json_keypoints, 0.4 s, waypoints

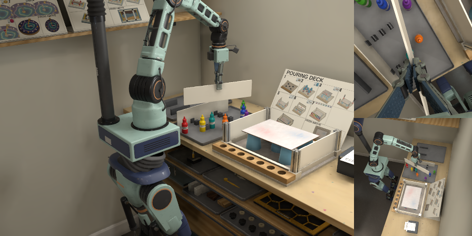R 497 113 1089, 0 1 -100, -34 -94 -1, 3. Base. Camera -726 -1227 1647, 55 75 -37, 80 -60 -4
{"arm": {"points": [496.5, 112.0, 1209.4, 500.7, 123.7, 1089.4, 492.9, 102.1, 1089.3]}, "base": [0.0, 0.0, 0.000]}

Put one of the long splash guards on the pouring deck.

{"arm": {"points": [473.1, 31.2, 1210.6, 478.1, 40.3, 1090.7, 466.2, 24.1, 1090.6]}}
